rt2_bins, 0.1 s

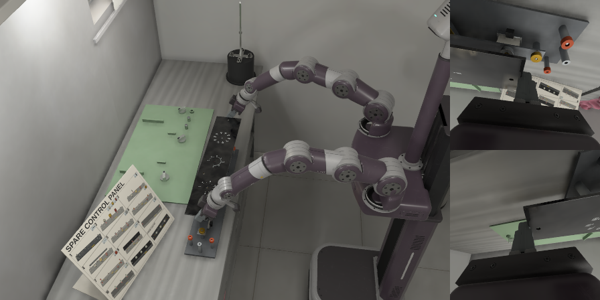R 688 -359 931, 51 -4 -86, 5 100 -2, 0. L 710 252 930, 52 -1 -86, 3 100 1, 0. Base. Camera 399 1283 2309, 14 -71 -69, -99 -16 -3

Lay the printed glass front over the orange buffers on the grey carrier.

0 128 128 128 128 128 128 255 128 128 128 128 128 128 255 127 131 128
